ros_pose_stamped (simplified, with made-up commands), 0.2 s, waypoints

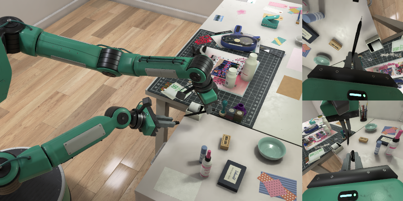R 740 301 115, 61 68 -42, 74 -67 0, 13. L 835 424 120, 18 20 -96, -72 69 1, 7. Camera 1062 -438 946, -35 65 -67, 88 48 1
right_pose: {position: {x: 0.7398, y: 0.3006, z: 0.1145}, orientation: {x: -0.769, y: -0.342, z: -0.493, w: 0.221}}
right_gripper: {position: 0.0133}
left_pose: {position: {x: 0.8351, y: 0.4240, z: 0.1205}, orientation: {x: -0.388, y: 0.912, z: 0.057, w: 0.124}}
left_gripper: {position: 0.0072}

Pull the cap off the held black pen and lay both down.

right_pose: {position: {x: 0.7567, y: 0.3073, z: 0.0746}, orientation: {x: -0.780, y: -0.348, z: -0.475, w: 0.212}}
right_gripper: {position: 0.0001}
left_pose: {position: {x: 0.8250, y: 0.4527, z: 0.1139}, orientation: {x: -0.328, y: 0.936, z: 0.048, w: 0.118}}
left_gripper: {position: 0.0005}
